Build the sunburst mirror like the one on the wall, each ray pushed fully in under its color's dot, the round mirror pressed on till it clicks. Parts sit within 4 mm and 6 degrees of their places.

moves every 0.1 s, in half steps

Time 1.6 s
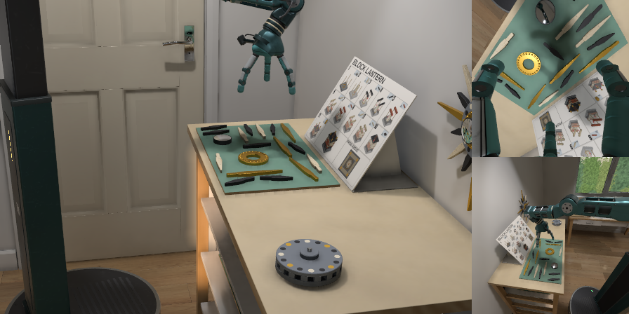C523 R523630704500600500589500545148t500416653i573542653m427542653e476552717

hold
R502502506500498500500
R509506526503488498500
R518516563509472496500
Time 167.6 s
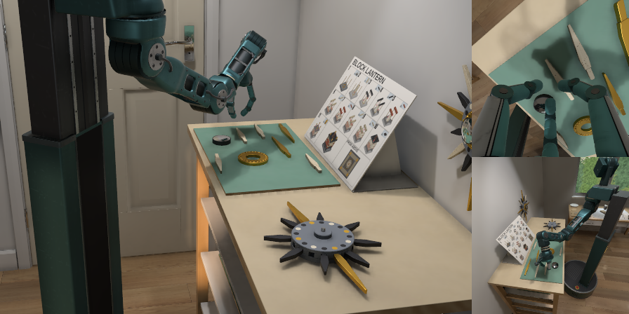C523 R501663738500600500565500424028t500477652i519511652m481511652e481630673

hold
hold
hold
R503518498
R505538494500502500500
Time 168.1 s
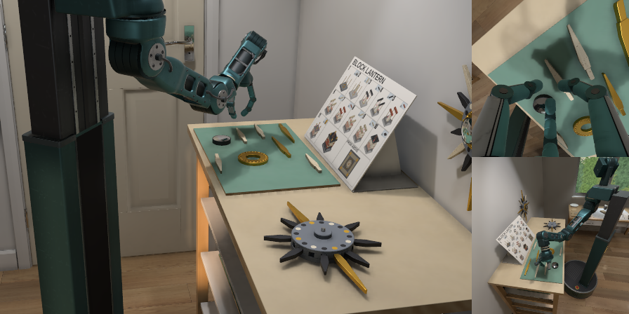C523 R502664738500600500565500424028t500477652i519511652m481511652e481631672

R507558493
R507568493500502500500
R507556495
R502536499
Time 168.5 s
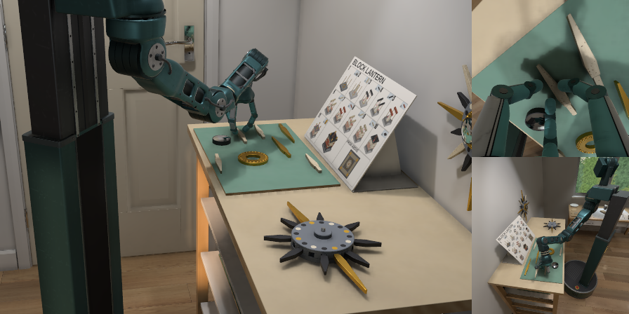C523 R503677737500600500563500423028t500477652i519511652m481511652e481635669

R500514500
R499504498
Rt500504500i497498500m504498500
hold
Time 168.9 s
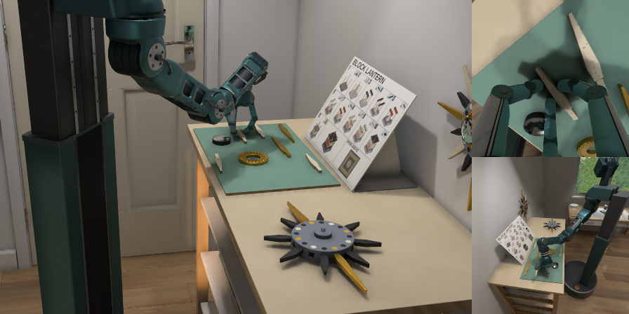C523 R503679737500600500563500423027t500478652i519511652m481511652e480636669

Rt500505500i496498500
Rt500504500i496498500m504498500
Rt500504500m504498500
Rt500502500i501500500m504498500
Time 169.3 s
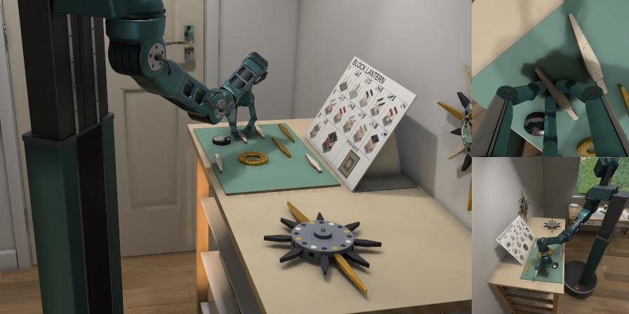C523 R503678737500600500563500423019t500483652i516509653m485509652e480636669

Rt500499500m504497500
Rm505497500
hold
Rt500503499i497498498m503499498
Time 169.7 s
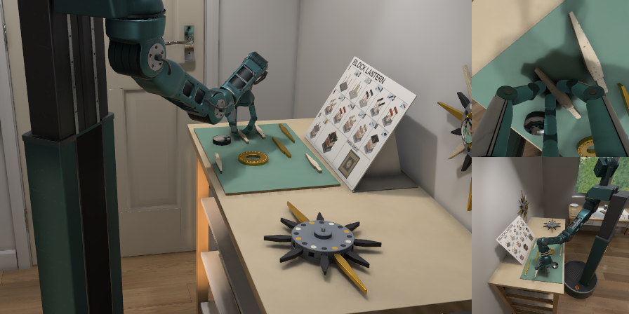C523 R503678736500600500563500423018t500482652i518510653m489507653e480636669

Rt500504499i496497498m502499498
hold
hold
hold
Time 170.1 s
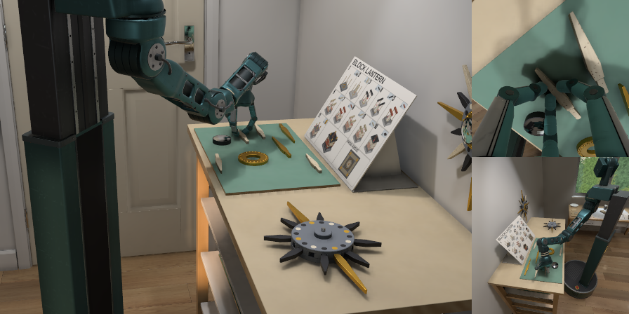C523 R503679737500600500563500423015t500485652i517510652m489506652e480636669

R500488500
R502472496
R517462476503506500500
R534464448503512500500
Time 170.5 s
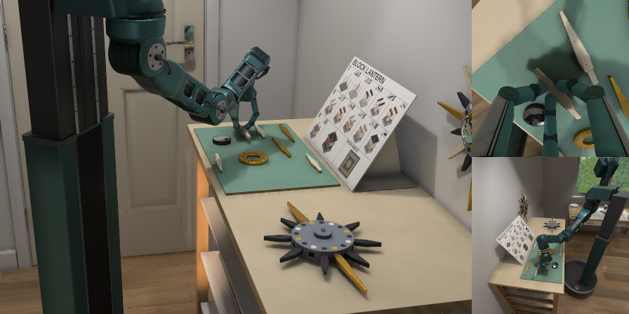C523 R506673733500600501561501421015t500485652i517510652m489506652e481636668

R552476418500518503500
R567484401497524502500
R571492393497528502500
R570496391497528502500
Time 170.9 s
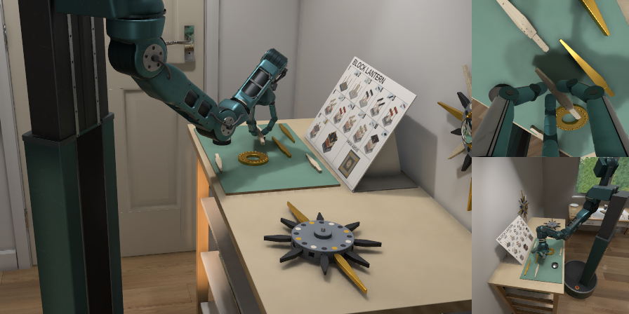C523 R519670712498600501546501411015t500485652i517510652m489506652e487643656

R569498390496530501500
R567498388496534501500
R565498387496536501500
R565498387496538501500
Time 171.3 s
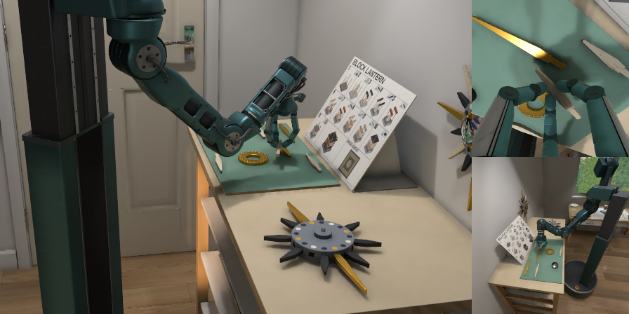C523 R534669687498600499522499402015t500485652i517510652m489506652e492648643

R563498389497540500500
R561498385497542500500
R559498384497544500500
R559498384497544500500
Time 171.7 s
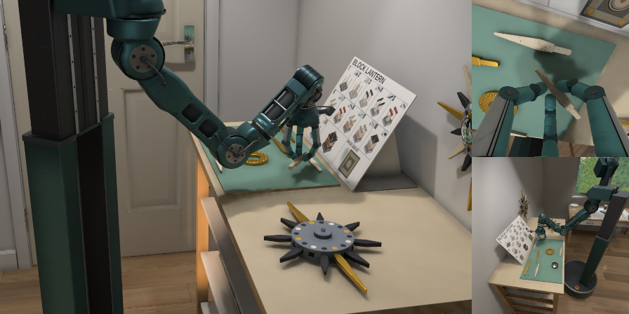C523 R547669662497600499490498401015t500485652i517510652m489506652e496650630

R558496385497546500500
R555496384497548500500
R554496383497548500500
R553496381499548498500
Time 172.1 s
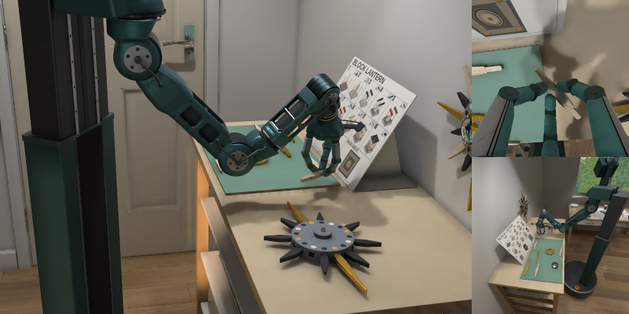C523 R558668637496600499455497411015t500485652i517510652m489506652e500650617

R550494381499548498500
R547494380497548500500
R548494377498550501500
R546496379498550501500
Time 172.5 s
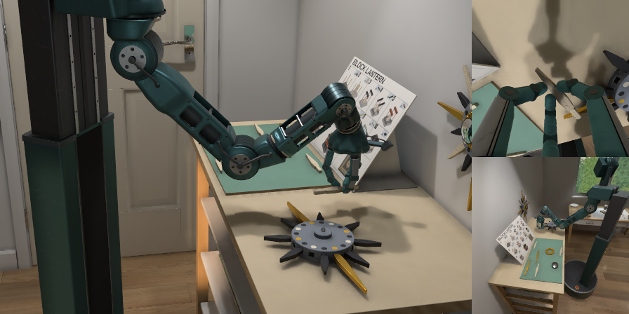C523 R569667610495600500426496433015t500485652i517510652m489506652e504647605

R543494378499550498500
R542494377499548498500
R540492378497548500500
R539492376497548500500
